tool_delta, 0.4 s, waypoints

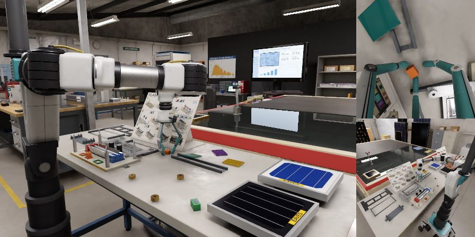R -62 360 1105, -1 100 0, -100 -1 -1, 40, tips 0 -27 199, 23 13 199, -23 13 199. Base. Camera 374, 0 18 98, 100 2 0

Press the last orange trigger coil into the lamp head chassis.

R499499469492497518501t500500500i500500500m500500500 B500500500
